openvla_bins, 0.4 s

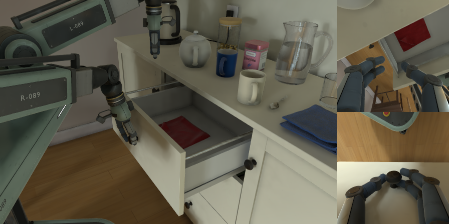R -130 94 933, 25 85 46, -50 -29 82, 21, tips 0 -21 145, 12 23 147, -12 12 144. L -53 -238 1063, 0 87 49, 4 49 -87, 33, tips 0 26 146, 12 -25 147, -12 -25 147. Camera 1225, 0 -87 -50

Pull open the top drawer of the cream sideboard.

108 134 118 125 125 134 13 128 116 136 128 140 135 128 134 130 128 128 128 128 128 128 69 128 128 128 128 128 128 128 128 128
